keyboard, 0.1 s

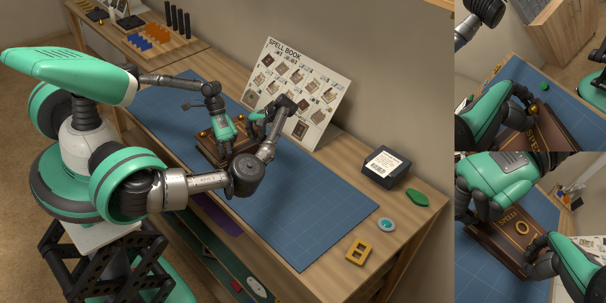R 105 995 1105, 0 100 1, -69 0 72, 12, tips 15 34 124, 24 60 125, 7 60 125, -10 40 66, -21 39 59. L -22 991 1024, 1 100 1, -42 0 91, 22, tips 14 -28 125, 24 -64 126, 5 -65 125, -10 -43 56, -22 -41 51. Base. Camera 1081, 0 70 72, 100 0 0

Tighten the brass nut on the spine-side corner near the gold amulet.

R> z3 L> d1 f1 w1 q10 z9 thumb 1 0 0 middle 1 0 0 ring 0 1 4 little 0 0 1
